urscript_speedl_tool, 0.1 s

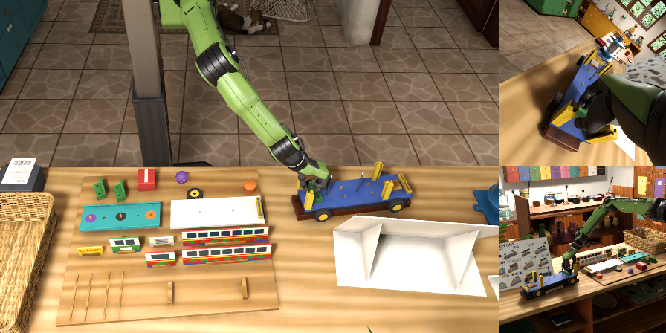R 237 1072 965, 2 100 -2, 99 -2 16, 18, tips 15 29 124, 24 64 126, 6 61 125, -10 41 63. Base. Camera 1172, 3 72 70, 100 -4 0

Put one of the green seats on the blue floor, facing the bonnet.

speedl(in_tool([0.001, -0.004, 0.001, -0.03, -0.01, 0.00]), a=5)
rq_move(197)
set_thumb([0.000, 0.000, 0.000])
set_index([0.000, 0.000, 0.000])
set_middle([-0.010, 0.016, 0.001])
set_ring([0.000, -0.009, 0.012])
set_base([0.000, 0.000, 0.00])
